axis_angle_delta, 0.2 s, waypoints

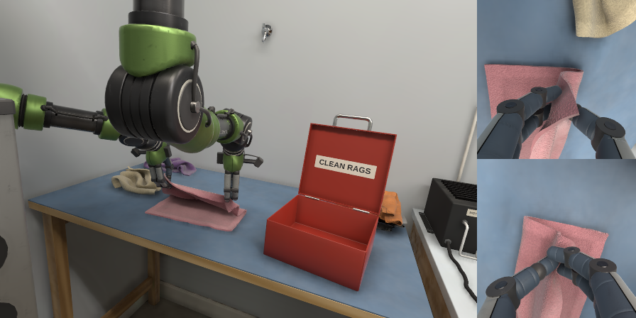R 472 -158 74, 5 0 -100, -92 -38 -5, 0, tips 0 -6 144, 12 -2 143, -12 7 147. L 453 63 74, 31 -5 -95, 94 14 30, 0, tips 0 6 146, 12 -3 147, -12 -5 147. Base. Camera -257 -481 397, 89 38 -25, 41 -91 7

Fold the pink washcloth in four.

right position: -3.6 0.1 -2.7; thumb: 0.0 2.3 -1.4; index: 0.0 -1.1 -0.6; middle: 0.0 -2.1 -1.0
left position: -2.8 0.2 -2.5; rotation: -0.03 -0.99 -0.10 5.0; thumb: 0.0 -2.6 -1.6; index: 0.0 2.2 -1.2; middle: 0.0 2.0 -1.1
base: 0.0 0.0 0.0
